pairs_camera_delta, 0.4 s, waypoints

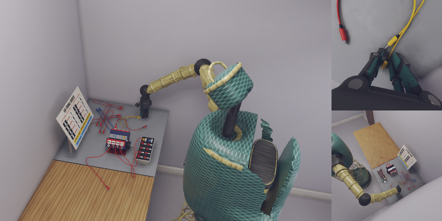R -168 31 2279, -10 76 64, -35 -63 69, 26. Base. Camera 1534, 8 -76 -65

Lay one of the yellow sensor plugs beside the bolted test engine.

position x=-1 y=+8 z=+8
